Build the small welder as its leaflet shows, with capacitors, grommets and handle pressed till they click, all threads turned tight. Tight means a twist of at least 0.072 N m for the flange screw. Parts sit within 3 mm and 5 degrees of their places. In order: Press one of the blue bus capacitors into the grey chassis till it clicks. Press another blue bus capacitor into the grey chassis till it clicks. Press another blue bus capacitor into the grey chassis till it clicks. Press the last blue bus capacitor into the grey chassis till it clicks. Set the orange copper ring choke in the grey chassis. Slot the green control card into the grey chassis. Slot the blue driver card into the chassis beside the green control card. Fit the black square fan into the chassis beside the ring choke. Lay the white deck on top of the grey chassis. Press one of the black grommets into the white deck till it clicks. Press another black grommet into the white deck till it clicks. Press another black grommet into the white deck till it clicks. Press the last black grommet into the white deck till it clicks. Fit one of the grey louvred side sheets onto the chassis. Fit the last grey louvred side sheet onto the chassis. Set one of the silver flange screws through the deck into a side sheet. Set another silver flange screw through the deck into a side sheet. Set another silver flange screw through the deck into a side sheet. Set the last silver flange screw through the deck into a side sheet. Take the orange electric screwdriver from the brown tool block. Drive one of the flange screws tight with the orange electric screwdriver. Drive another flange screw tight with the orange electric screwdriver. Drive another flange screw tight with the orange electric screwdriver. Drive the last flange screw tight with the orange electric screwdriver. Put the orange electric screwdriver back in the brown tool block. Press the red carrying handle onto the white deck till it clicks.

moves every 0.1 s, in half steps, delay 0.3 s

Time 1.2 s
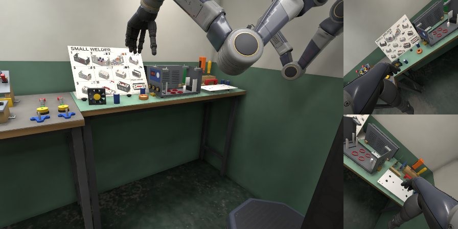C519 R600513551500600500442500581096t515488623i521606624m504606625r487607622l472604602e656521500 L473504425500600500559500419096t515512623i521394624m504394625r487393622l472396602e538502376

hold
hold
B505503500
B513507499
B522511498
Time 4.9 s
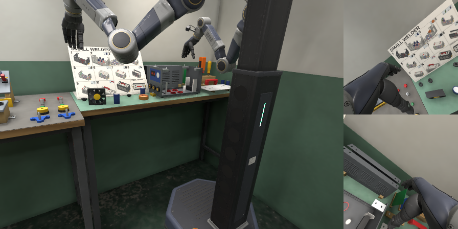C519 R526513594500600500445500584096t515488623i521606624m504606625r487607622l472604602e579520540 L392504475500600500555500416096t515512623i521394624m504394625r487393622l472396602e456501422

R515462527506492507500e520482536
R520456532507492509500e529478542
R528452533508490507500e540476546
R536450534509488506500e548470547
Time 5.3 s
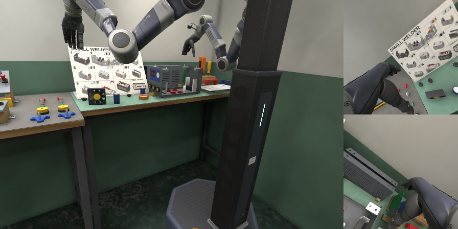C519 R527507599495600503442495581096t515488623i521606624m504606625r487607622l472604602e582517547 L393504475500600500555500416096t515512623i521394624m504394625r487393622l472396602e456501422

R542450534509488506500e557468546
R550450531509488504500e569464543
R560454528508488501500e578460538
R566458522507490499500e585458530
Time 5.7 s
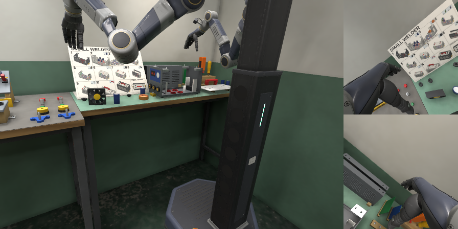C519 R533497607490599509436487576096t515488623i521606624m504606625r487607622l472604602e593511557 L393504475500600500555500416096t515512623i521394624m504394625r487393622l472396602e456501422

R572464518505490498500e592456522
R577470512502492494500e596454513
R579478506500494494500e596452502
R582484500499494493500e594452490
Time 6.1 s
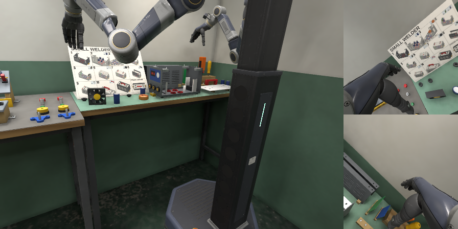C519 R546487613489598514430483569096t515488623i521606624m504606625r487607622l472604602e612502564 L393504475500600500555500416096t515512623i521394624m504394625r487393622l472396602e456501422

R582490494494496493500e592452481
R580494489492498493500e586452474
R575498485491498494500e577456468
R569500483489500496500e568460465
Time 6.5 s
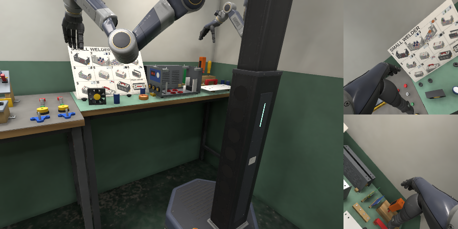C519 R563483614494599513425487565096t515488623i521606624m504606625r487607622l472604602e633491562 L393504475500600500555500416096t515512623i521394624m504394625r487393622l472396602e456501422

R561500481489502496500e557462465
R552500482491502496500e545468468
R543502485493502497500e537474472
R533502487494502500500e529480475
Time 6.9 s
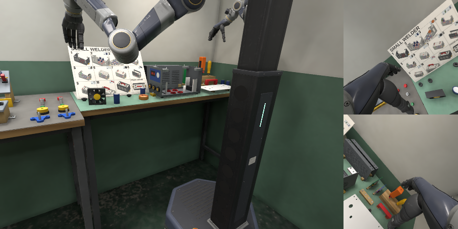C519 R581482610499600505425496566096t515488623i521606624m504606625r487607622l472604602e649482554 L393504475500600500555500416096t515512623i521394624m504394625r487393622l472396602e456501422

R523500490e517486483
R513498494498500499500
hold
R501500498
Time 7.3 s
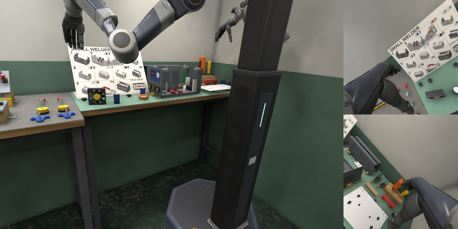C519 R588483607500600501426499567096t515488623i521606624m504606625r487607622l472604602e655477549 L393504475500600500555500416096t515512623i521394624m504394625r487393622l472396602e455501422

hold
hold
hold
hold
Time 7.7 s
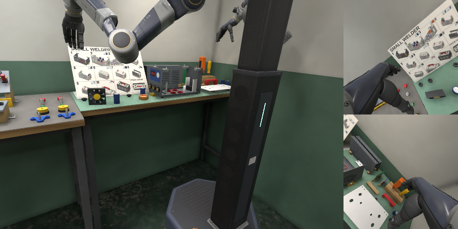C519 R589483607500600500425500567096t515488623i521606624m504606625r487607622l472604602e655477549 L393504475500600500555500416096t515512623i521394624m504394625r487393622l472396602e455501422

R503498497
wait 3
R501506498 L501506498
R501520498e500518500 L501520498e500520500
R503536499e500536500 L501536498e500536500
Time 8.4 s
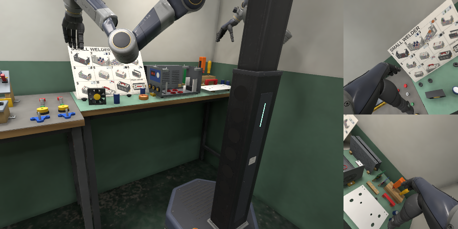C519 R589483607500600500425500567096t515488623i521606624m504606625r487607622l472604602e656477548 L393504475500600500555500416096t515512623i521394624m504394625r487393622l472396602e456501422

R503546499e500546500 L503546499e502544501
R501546498e498544499 L503544499e502544501
R501542496e500542500 L501542498e499542502
R501534496e499536504 L501534498e496538500
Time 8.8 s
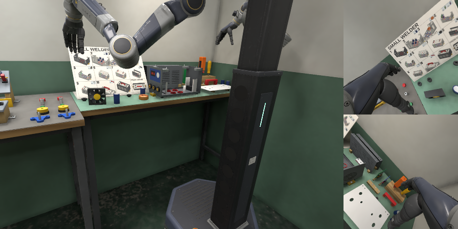C519 R589492607500600500425500567096t515488623i521606624m504606625r487607622l472604602e656484548 L393513475500600500555500416096t515512623i521394624m504394625r487393622l472396602e456508422

R501518498e500522506 L501518498e494524500
hold
hold
L503500499
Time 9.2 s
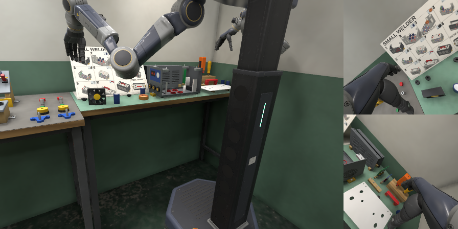C519 R589498606500600500425500567096t515488623i521606624m504606625r487607622l472604602e656492548 L393519475500600500555500416096t515512623i521394624m504394625r487393622l472396602e456516422

hold
hold
hold
Ri501500500r500489501l500498501
Ri502500500m501500500r500458494l502476507
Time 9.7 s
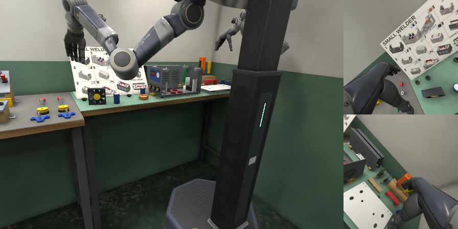C519 R589498607500600500425500567096t515488623i521606624m504606625r487607622l472604602e656492548 L393519475500600500555500416096t515512623i521394624m504394625r487393622l472396602e456516422

Rm502500500r502436467l506446496
Ri502500500m502500500r503448447l507438468
Rr502477454l504461454
Rr501497475l502488462
Rr500500493
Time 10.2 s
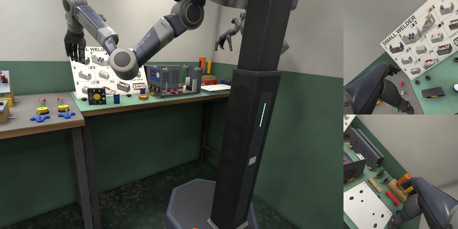C519 R589498607500600500425500567096t515488623i523605624m506606625r489543592l477551599e656492548 L393519475500600500555500416096t515512623i521394624m504394625r487393622l472396602e456516422

Rr500500498
Rr500500498l500500498
Li501500500r500511501l500502501
Li502500500m501500500r500542494l502524507
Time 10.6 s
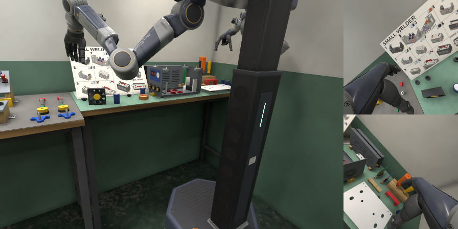C519 R589498607500600500425500567096t515488623i524605624m506606625r490540567l479539561e656492548 L393519475500600500555500416096t515512623i521394624m504394625r487393622l472396602e456516422

Lm502500500r502564467l506554496
Li502500500r503552448l507562468
Lr502523454l504539454
Lr501504475l502512462
hold
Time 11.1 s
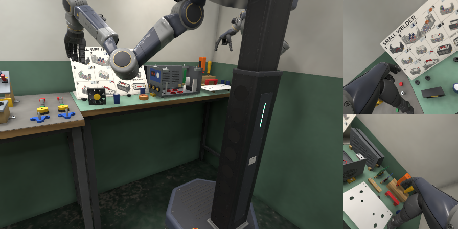C519 R589498607500600500425500567096t515488623i524605624m506606625r490540566l478539560e656492548 L393519475500600500555500416096t515512623i523395624m505394625r488449604l476436606e456516422

Rt500501500i500499500m500499500 Lt500499500i500501500m500501500r500501497
R506496502501502498500t500509501i500488501m500491500 L506492502t500491501i500512501m500509500r500500498l500500498
R509494510501506496500t500512501i500485501m500488500 L516482509t500489501i500515501m500512500
R513516527505512493500t500514501i500487500m500488500 L535494527t500485501i500513500m500512500
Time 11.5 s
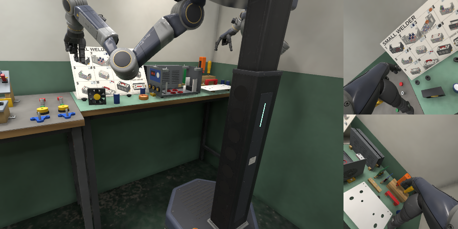C519 R589498607500600500425500567096t515488623i524605624m506606625r490540566l478539560e656492548 L393519475500600500555500416096t515512623i524395624m506394625r490460568l479461561e456516422

R521554545508518490500t500511500i500489500m500488500 L557518546t500487500i500511500m500512500
R527580556510520487500t500511500i500488500m500488500 L571534559t500487500i500512500m500512500
R528586559510522487500t500513500i500487500m500488500e495528491 L575538560t500486500i500513500m500512500
R526584558510522487500t500512500i500495500m500488500 L575538560t500494500i500505500m500512500
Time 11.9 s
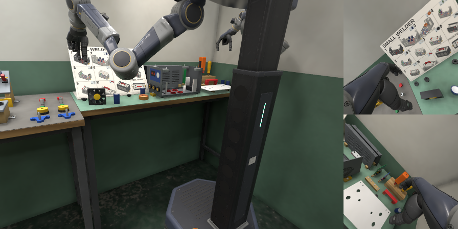C519 R591500611504600502430501572076t515501624i524590625m506594625r490540566l478539560e655493548 L398518479500600500555500416075t515499624i524410625m506406625r490460566l478461560e457519425

R527582556510524485500t500504500i500495500m500495500 L574538558t500496500i500505500m500505500e535536520
R527582556510524485500t500503500m500495500 L572538557t500497500m501505500e535532520
R526584558512522486500t500499500i500499500m500499500 L571538559e535532525
R526584558512522486500t501514498i499494499m500492498r500500499l501500498 L573538559t500500499m500501500e536530527
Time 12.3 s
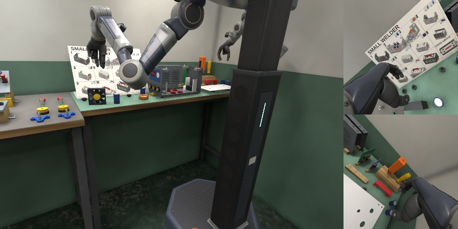C519 R598519625515599507443503582048t515515624i524578625m506579625r490540566l478539560e653499548 L414526493500600500555500416049t515486624i524422625m506421625r490460566l478461560e465529429

R526584558510522485500t500503500i500499500m500499500r500500501l501500500 L573538559t501490498i499506499m500506498r500499499l501500498e536528527
R522578552510520487500t501513498i499493499m500493499r500500499l501500499 L573538559t500499500i500501500m500501500r500499500l501500500e535524527
R518568542508516490500t499495501i500503501m500502501r500500501l500500501 L573540559t500491499i500504499m500505499r500500499l500500499
R512552524507510494500i500503500 L572538557t499503501i500497500m500497501r500500501l500500501
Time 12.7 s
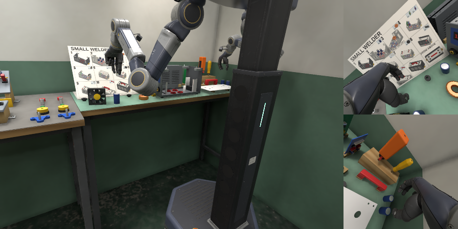C519 R604538638528595510459502591038t516521624i523573625m506574625r490540565l479539559e648505550 L430535507500600500555500416044t515483624i524425625m506424625r490460566l478461560e474536435

R505532509 L572538557
R501516498503502499500t500497500 L563538551m500497501
L553538541
R499498497500500500500 L533532524
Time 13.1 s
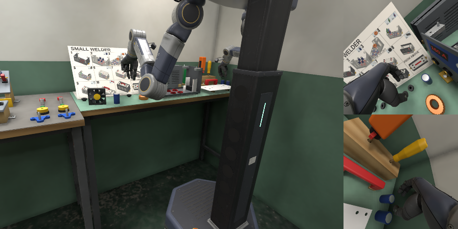C519 R608552646535593511469500595040t515520624i523575625m506574625r490540566l479539560e643509551 L447544520500600500555500416036t515478624i523427625m506427625r490460566l479461559e482540441

L513524510
L502516501e504500495
Le498498495
hold
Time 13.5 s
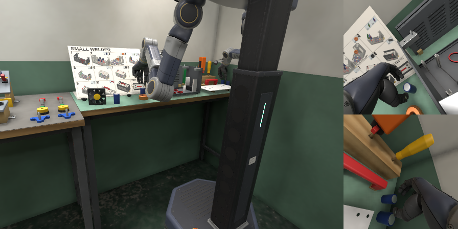C519 R608553646535593512469500595042t515518624i523576625m506575625r490540566l479539560e643510551 L457551529500600500555500416041t515481624i523425625m506425626r490460566l479461560e488543443

hold
hold
hold
hold
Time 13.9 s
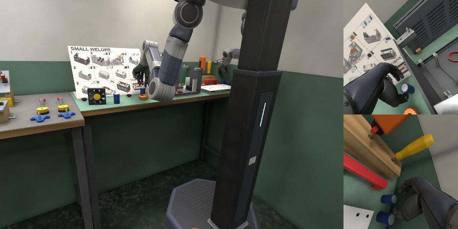C519 R608553646535593512469500595042t515518624i523576625m506575625r490540566l479539560e643510551 L457553529500600500555500416041t515481624i523425625m506425626r490460566l479461560e488542442

R499498497 L500498496
L499498493
hold
R499498497
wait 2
L499510497
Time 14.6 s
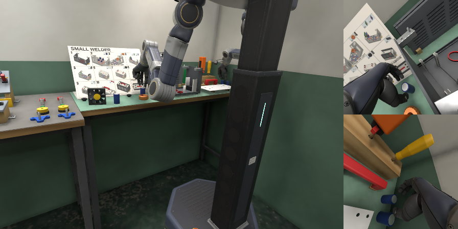C519 R608553646535593512469500595042t515518624i523576625m506575625r490540566l479539560e643510551 L456553528500600500555500416041t515481624i523425625m506425626r490460566l479461560e488543442

L500524496
L500530494
L500530494
L501520498
L501508498
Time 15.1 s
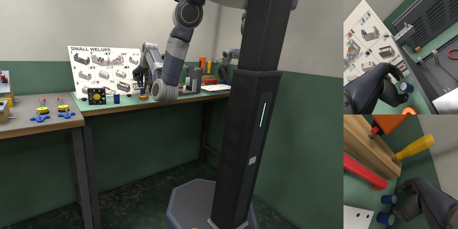C519 R608553646535593512469500595042t515518624i523576625m506575625r490540566l479539560e643510551 L456558528500600500555500416041t515481624i523425625m506425626r490460566l479461560e494544442

hold
Lt500499500m500501499
Lt500495500i500503500m500506499
Lm500505500
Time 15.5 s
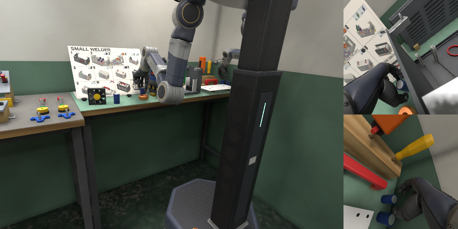C519 R608553646535593512469500595042t515518624i523576625m506575625r490540566l479539560e643510551 L456560528500600500555500416041t515481624i523425625m506425626r490460566l479461560e497545442

Lt500495500i500504500m500504500
Lt500496500i500503500m500504500
Lt500496500i500503500m500505500
Lt500496500i500503500
Lt500496500i500503500m500502500
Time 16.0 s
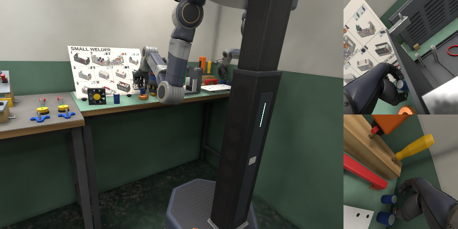C519 R608553646535593512469500595042t515518624i523576625m506575625r490540566l479539560e643510551 L457560528500600500555500416032t515476624i523429625m506430625r490460566l479461560e497545442

Lt500501500i500503501m500499500
Li500503501
Li500504500
Li500506500
